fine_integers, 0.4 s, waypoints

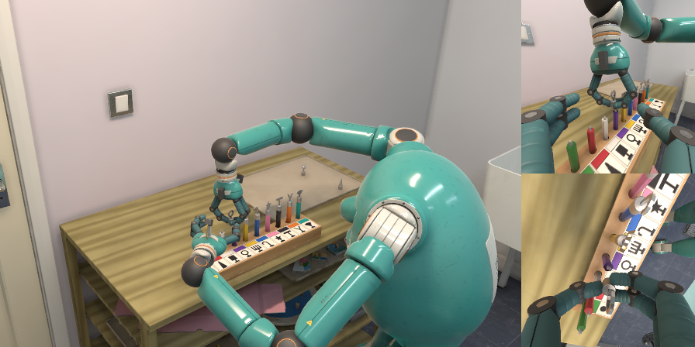R 504 20 130, -10 1 -100, -99 8 10, 6, tips 0 -14 130, 12 10 130, -12 9 130. L 499 121 185, 18 -98 -5, -98 -18 -7, 80, tips 0 50 145, 12 -48 147, -12 -48 147. Base. Camera -15 1279 977, 29 -85 -45, -94 -34 3
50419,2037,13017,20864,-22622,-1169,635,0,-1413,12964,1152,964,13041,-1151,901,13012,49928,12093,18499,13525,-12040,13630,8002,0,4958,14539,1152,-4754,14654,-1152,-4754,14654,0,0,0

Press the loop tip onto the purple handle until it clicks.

49933,1070,12709,20663,-22436,-970,0,0,-1121,12851,1152,564,12831,-1152,715,12923,51089,9612,18319,13526,-12041,13631,7990,0,4908,14540,1152,-4789,14653,-1151,-4789,14653,22,9,2
